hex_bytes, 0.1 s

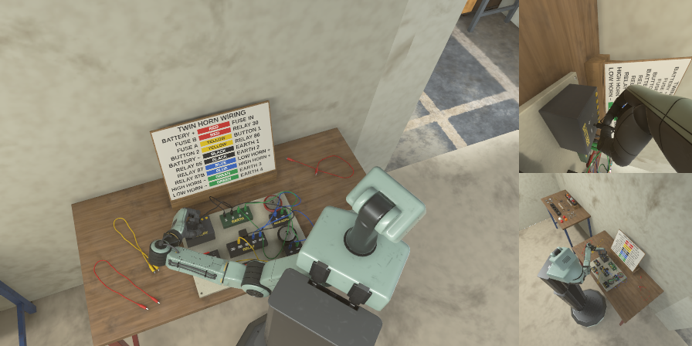R -180 1469 750, 74 58 33, -36 -6 93, 0, tips 22 45 129, 24 67 131, 9 54 76, -13 52 68. Base. Camera 1574, 2 83 56, 100 -3 0

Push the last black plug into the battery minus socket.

800800800800811802FFB800800800800800800800800800800800800800800800
